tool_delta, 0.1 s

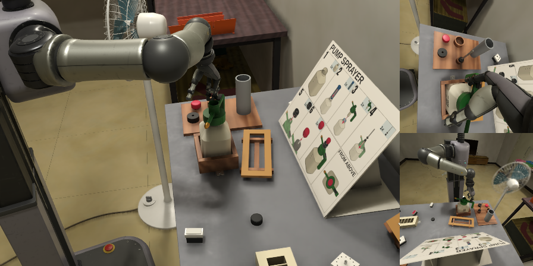R -46 605 1003, -34 88 -33, 62 48 62, 81, tips 12 -8 103, 20 85 106, 6 86 105, -8 34 55. Base. Camera 796, -5 59 81, 100 8 0

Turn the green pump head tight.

R435521489499482468500t500499500i500501500m500502499r500500500 B500500500
